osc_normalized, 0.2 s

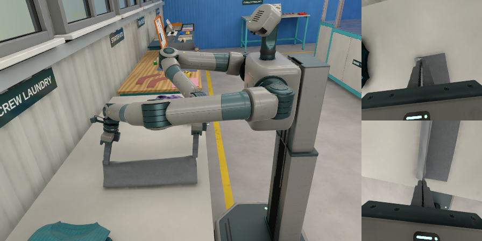R 380 106 941, 9 18 -98, 1 -98 -18, 2. L 804 121 927, 27 10 -96, 3 -99 -10, 6. Base. Camera 361 1100 1632, 7 -89 -46, -100 -4 -6

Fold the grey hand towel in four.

[0.008, -0.122, -0.088, 0.085, -0.005, 0.009, 1.00, 0.007, -0.083, -0.078, 0.072, 0.003, 0.018, 0.88, 0.000, 0.000, 0.000]
